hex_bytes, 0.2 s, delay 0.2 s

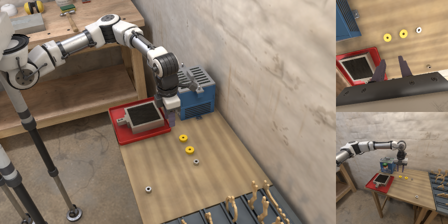R -35 732 816, 0 100 0, 33 0 -94, 35. Base. Camera 865, -4 65 76, 100 6 0

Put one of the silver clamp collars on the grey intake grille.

6959B58C9800800800AE2800800800
